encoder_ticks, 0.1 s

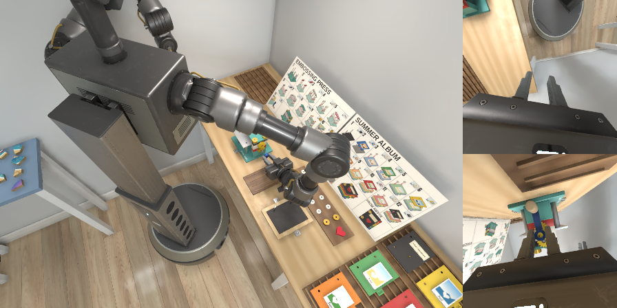R joints 27 79 -124 98 56 32 50, 245 -419 86, 58 72 -37, -78 63 0, 21. L joints 115 1 -113 134 -56 3 -115, 330 59 277, 0 0 -100, -44 90 0, 32. Torso joints 854. Base. Camera -341 -548 1027, 48 26 -84, 42 -91 -4
2354,2944,632,3158,2683,2414,2622,21,3359,2059,757,3573,1406,2087,742,32,854,0,0,2048

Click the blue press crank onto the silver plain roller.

2358,2935,635,3162,2674,2403,2617,0,3359,2059,757,3573,1406,2088,741,32,854,0,0,2048
